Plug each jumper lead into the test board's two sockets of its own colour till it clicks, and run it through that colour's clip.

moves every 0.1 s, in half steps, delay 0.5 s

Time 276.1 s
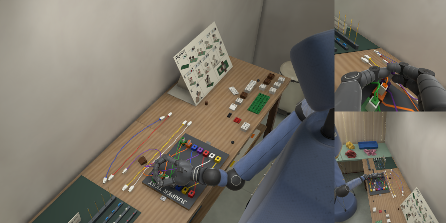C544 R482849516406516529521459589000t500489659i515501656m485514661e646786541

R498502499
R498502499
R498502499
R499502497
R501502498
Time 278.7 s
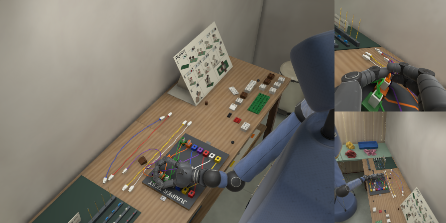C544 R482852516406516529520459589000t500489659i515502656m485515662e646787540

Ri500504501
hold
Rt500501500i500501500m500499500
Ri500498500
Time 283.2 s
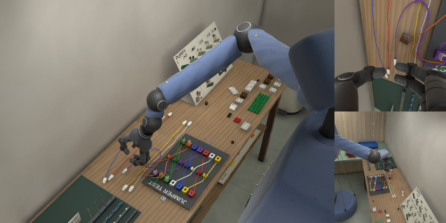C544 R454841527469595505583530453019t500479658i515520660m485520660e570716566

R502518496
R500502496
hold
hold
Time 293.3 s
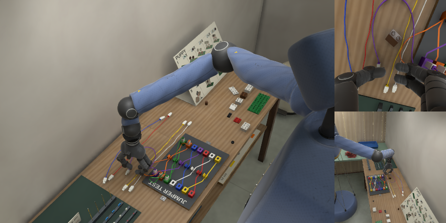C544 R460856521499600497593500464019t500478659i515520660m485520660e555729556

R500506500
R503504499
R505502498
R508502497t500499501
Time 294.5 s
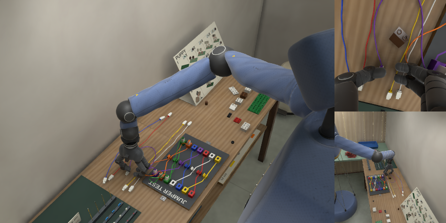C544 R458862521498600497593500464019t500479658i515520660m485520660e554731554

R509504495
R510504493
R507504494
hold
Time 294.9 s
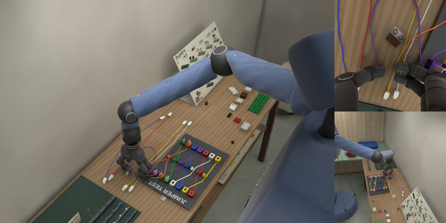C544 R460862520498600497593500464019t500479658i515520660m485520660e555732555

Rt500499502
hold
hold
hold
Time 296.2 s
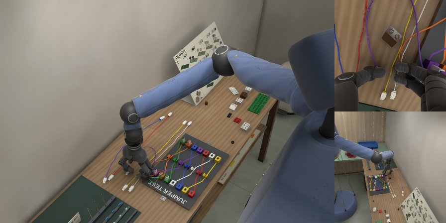C544 R461862520498600497593501464019t500479659i515520660m485520660e556732555

hold
hold
hold
hold
R501502498
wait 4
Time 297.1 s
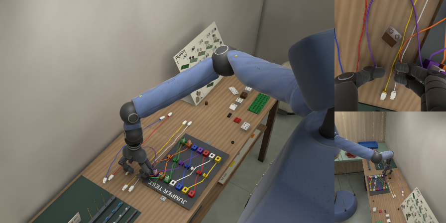C544 R461862520498600497593501464019t500478659i515520660m485520660e556732555

hold
hold
hold
hold
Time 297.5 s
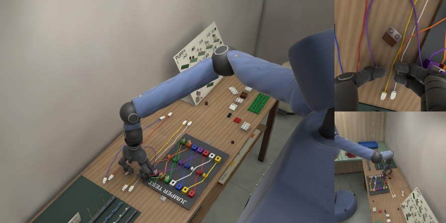C544 R461862520498600497593501464019t500478659i515520660m485520660e556732555

hold
Rt500499501
Rt500499500
hold
hold
R501502498501500498500
Rt500499501
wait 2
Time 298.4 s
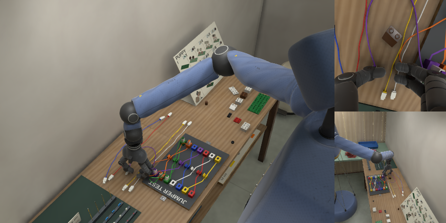C544 R461862520498600497593501464019t500478659i515520660m485520660e556732555

hold
hold
Rt500499502
hold
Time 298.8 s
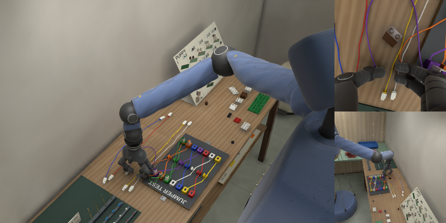C544 R461863520498600497593501464019t500478658i515520660m485520660e556732555

hold
hold
hold
hold
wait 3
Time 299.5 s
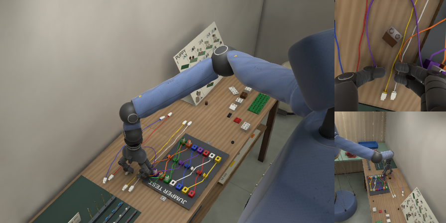C544 R461862520498600497593501464019t500479659i515520660m485520660e556732555

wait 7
R501488498
R497476497
R484472497t500500499
R469478495
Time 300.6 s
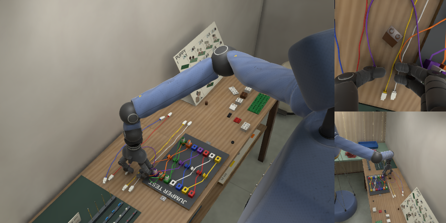C544 R461862520498600497593501464019t500478659i515520660m485520660e556732555

R459488495t500501499
R459496493
R476498496
hold
hold
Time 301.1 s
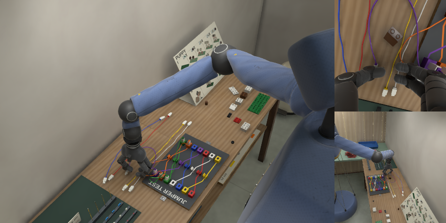C544 R459859520499600497593500464020t500478659i515520660m485520660e553730554

hold
R487498501
R472502505
R472506505
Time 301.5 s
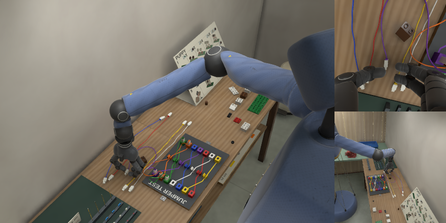C544 R452858519499600497593500464019t500478659i515520660m485520660e549730551

R481510503
R493512501
R500512500
hold
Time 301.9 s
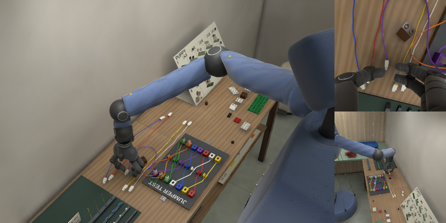C544 R450858520499600497593500464019t500479659i515520660m485520660e546730550

R502500496
hold
R504500495
R507500494i500501501
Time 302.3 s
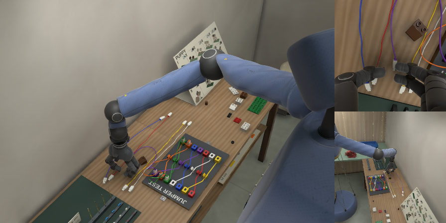C544 R447861521499600497593500464019t500479659i515520660m485520660e544732548

R509500495
R509500495i500502502
R507500494
R507502494i500503502
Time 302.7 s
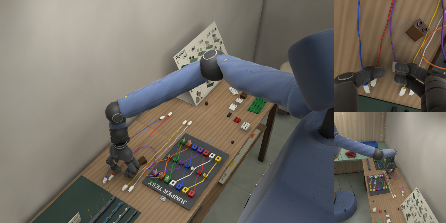C544 R447862521499600497593500464019t500479659i515519659m485520660e544732548

R507502494
R507502494
R506502496i500499500
hold
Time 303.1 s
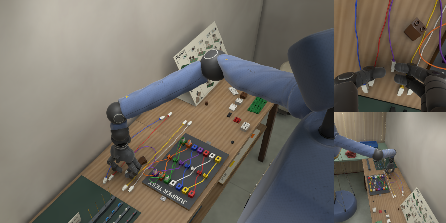C544 R449862520499600497593500464019t500479659i515519659m485520660e546732549

R502498496i500499499
hold
hold
hold
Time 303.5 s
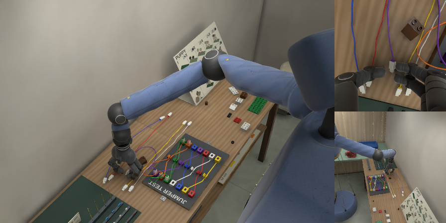C544 R450863519499600497593500464020t500479659i515521661m485520660e547733549

hold
hold
hold
hold
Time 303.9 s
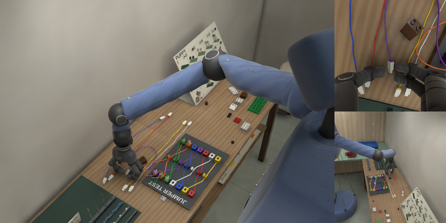C544 R450863519499600497593500464019t500479659i515520660m485520660e547733549

hold
hold
hold
hold
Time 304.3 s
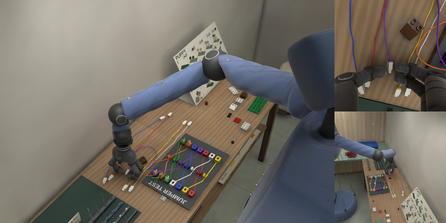C544 R450863519499600497593500464019t500479659i515520660m485520660e547733549

hold
hold
R501480498
R502464501500494500500e500476509
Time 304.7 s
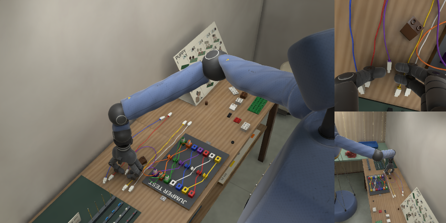C544 R450863519499600497593500464019t500479659i515520660m485520660e547733549

R506466516499478502500e507472514
R511480529499462502500e509472515
R515490531499460502500
R509492524499466502500
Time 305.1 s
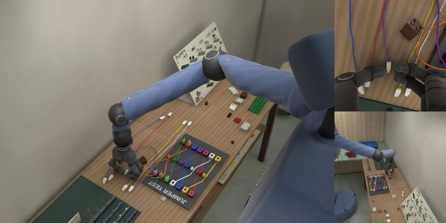C544 R451863519499600497593500464019t500479659i515520660m485520660e547732550

R506496511499480502500
hold
R501496498500500500500
hold
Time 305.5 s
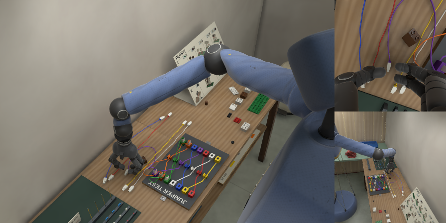C544 R452857524498600496598501482019t500479659i515520660m485520660e549725553

R499500497500500500500
R495516498500494500500
R491530496500490500500
R491530496
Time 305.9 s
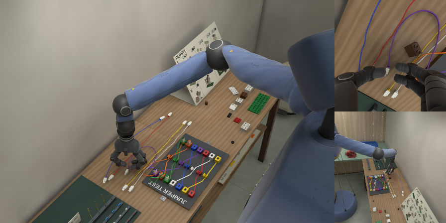C544 R453857526498600495600502495019t500479659i515520660m485520660e550724554

R497522497
R501518498
R501516498502498501500
R501510498
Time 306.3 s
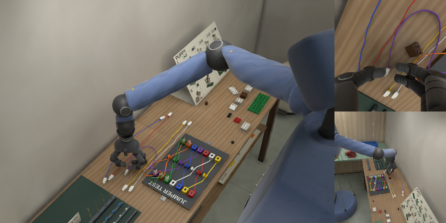C544 R452859526498600495600502497019t500479659i515520660m485520660e549726553

R501504498500500500500
hold
Ri500501502
hold
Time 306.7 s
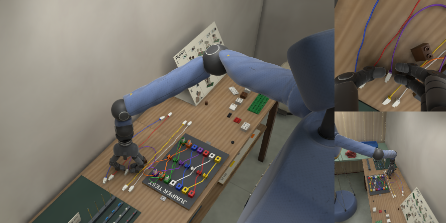C544 R452865526498600495600502499019t500479659i515520660m485520660e547729551

R499506497
Rt500503500i500498502m500496500
R499508497t500504500i500497501
Rt500504500m500495500
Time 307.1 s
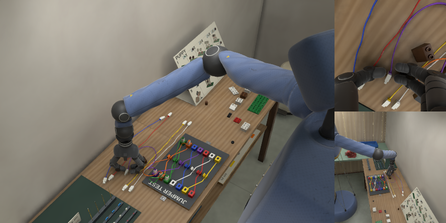C544 R452865526498600495600502500019t500479658i515520659m485520660e547729551

Rt500503501i500497502m500496501
Rt500503501i500497502m500496501
R501506498i500497502
Rt500503500i500497501
Ri500497501
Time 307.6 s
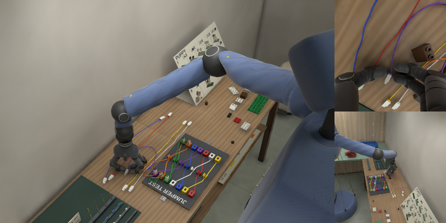C544 R452865526499600495600501499014t500482658i515518658m485517660e547729551

Rt500500499i500500501m500499500
Rt500502499i500499500m500496499
Rt500505497i500497499m500494497
Rm500494498
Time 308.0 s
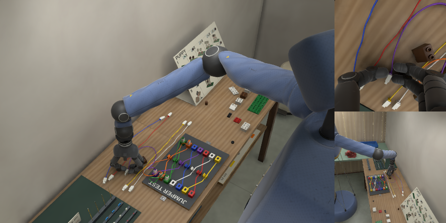C544 R452865526498600495600501500007t500485658i515515659m485513660e547729551

R499504497
R500494496
R500480496
R501460498t500505498i500498500
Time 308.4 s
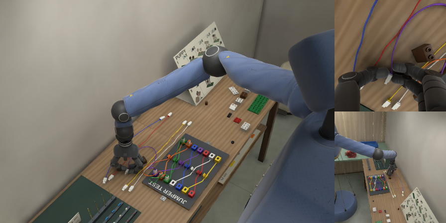C544 R452865526499600495600501500005t500486657i515514658m485512659e547729551

R501450498
R501466498
R502488496
hold
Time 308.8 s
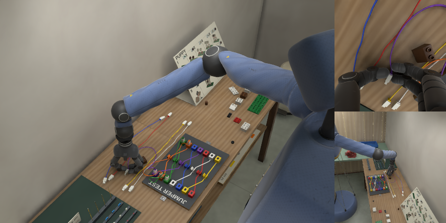C544 R452865526498600495600502500003t500486657i515512658m485512660e547728551

Rt500504498i500500501m500494498
R501492498t500503499m500495499
R509468504i500501501
R519440511505502504500
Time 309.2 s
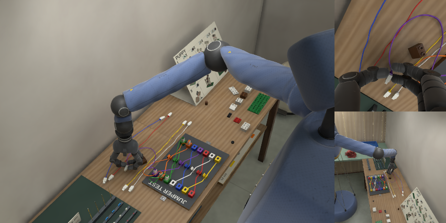C544 R452858526498600495600502500002t500487658i515511658m485512660e549725553

R529422517520510515500t500502499m500496498
R539416520536520527500i500501500
R542414519545526537500m500497498
R540418518546528544500t500501500m500497499e555450533
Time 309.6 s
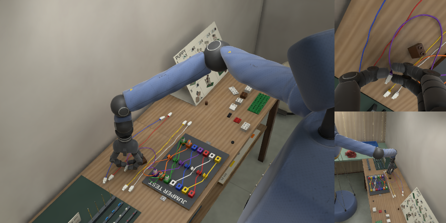C544 R452857526498600495600502500003t500486658i515511659m485512661e550723554

R539418520544530548500e540454524
R539404520531528553500e569472531
R541390520517524560500e614482544
R536392522498518554500m500498499e644480546
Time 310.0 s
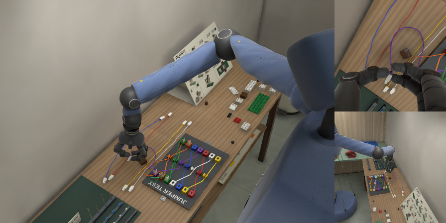C544 R458840531484598514598517491003t500486659i515512659m485512661e564713564

R528408517480510541500e655478540
R517416512470502533500e647458528
R511418509467498529500e641452523
R509412509463498529500e649470514
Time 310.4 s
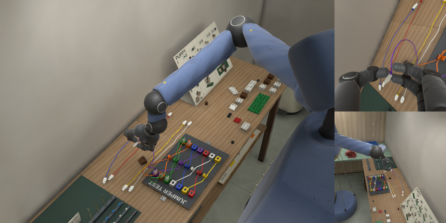C544 R466820537456578544581556481004t500486659i515513659m485511661e580705571

R513408510458496532500e661490506
R514404513454494534500e661500497
R515396506442496533500e648504487
R511372496424502534500e636500484
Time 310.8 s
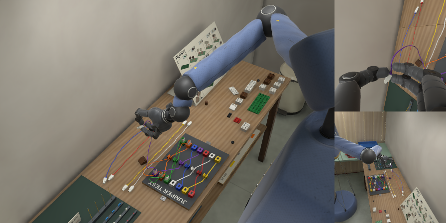C544 R472800540438569537560573466004t500486659i515513659m485511661e608696577

R505392469418510523500e590510485
R493434442426520500500
R479468423433526483500
R474488416443530477500
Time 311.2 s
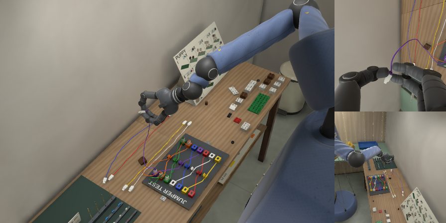C544 R474781542423562516544570443004t500486659i515513659m485511661e639694577

R476502415451532472500e410472510
R481506415455534467500e396462507
R481506415458536466500e385460502
R479508414461540465500e379464497
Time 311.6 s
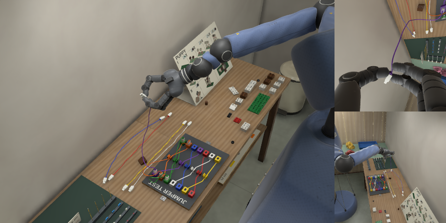C544 R475762533418557493529531410004t500486659i515513659m485511661e644693576

R476506415461542465500e373466490
R475506413463542464500e372464483
R478508412466544463500e371466476
R478510412468548464500e370470467
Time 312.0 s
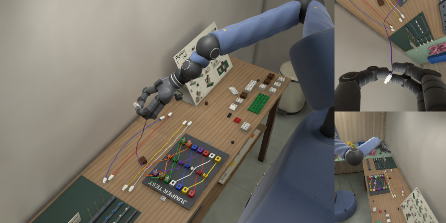C544 R471763516429569489507491401004t500486659i515513659m485511661e622686578

R476508411470552463500e367470459
R477510404471554461500e364482451
R474510401474556460500e367488445
R474516401477560459500e368498437
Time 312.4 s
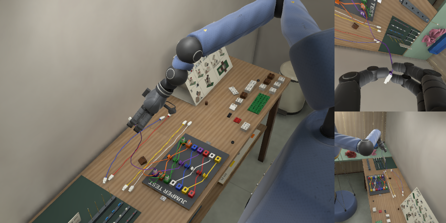C544 R466766497445582487472466410004t500486659i515513659m485511661e594678574

R476520402482564457500e368504428
R483542416486566459500e384516431
R496586446493566462500e407516439
R511624485500560470500e437536459
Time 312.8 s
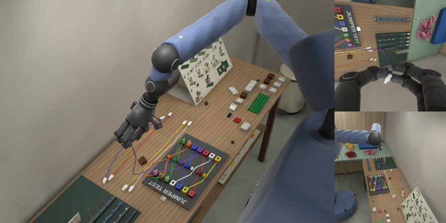C544 R462769478464592485431463438004t500486659i515513659m485511661e564673564

R522636519504548480500e470568484
R530638537507538488500e492586503
R533636543509534491500
R536628547510532491500
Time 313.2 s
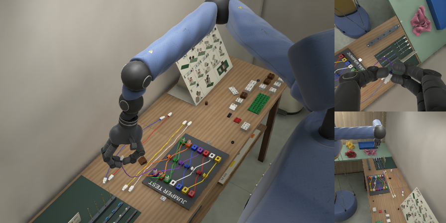C544 R458777460486598485403484482004t500486659i515513659m485511661e539674549

R544614559512526492500e515564511
R554592572514518493500e525540518
R562566582514510493500e533524524
R567548591514506493500
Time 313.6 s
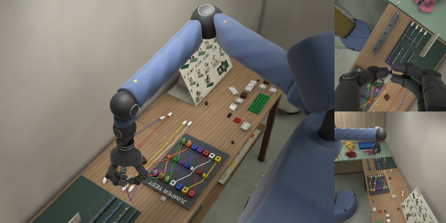C544 R463807464497600491401499517004t500486659i515513659m485511661e535691547

R570536594514502493500
R572532595514500493500e546504529
R569530596514500493500e546496529
R567530591515498491500
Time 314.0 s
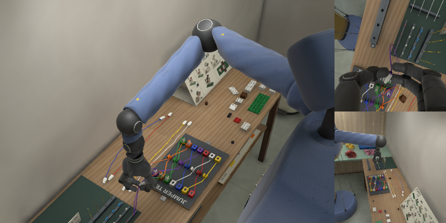C544 R473830479503600499406503533004t500486659i515513659m485511661e540701551

R563534585513498490500
R552540571513500490500
R537556549511502490500e501528498
R528558536509500491500e491532491
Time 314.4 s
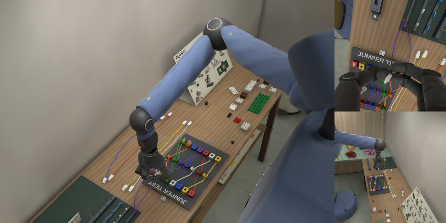C544 R488839500508599509407504535004t500486659i515513659m485511661e551701558

R525544537506500492500e496528494
R531522540505500493500e515514506
R533490543e535488520
R540476544e548480525
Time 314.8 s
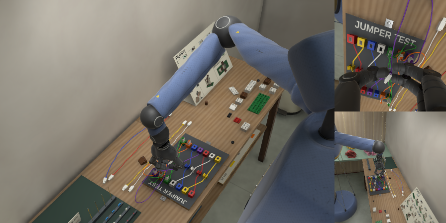C544 R501848518514597517407507536004t500486659i515513659m485511661e556705561

R542478549e557478530
R542490549e557498525
R539498546e561510525
R528500534e548508519
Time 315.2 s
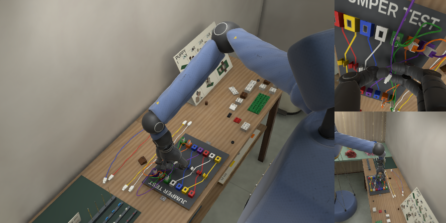C544 R507856527520596521407511536004t500486659i515513659m485511661e559707562

R514500517
hold
hold
R500496496
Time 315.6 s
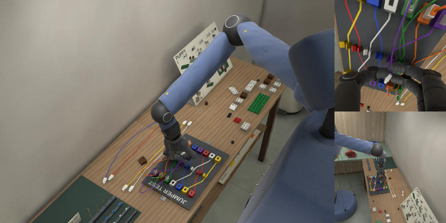C544 R516853538520596521407511536004t500486659i515513659m485511661e571705568

hold
R497500501501494498500
R491508509505484493500
R491516511506482492500
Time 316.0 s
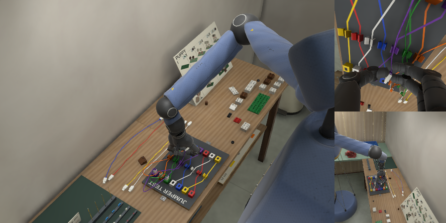C544 R518853542520596521407511536004t500486659i515513659m485511661e574705569

R494520504504488495500
R500522500
R502522496
R502516495500502500500
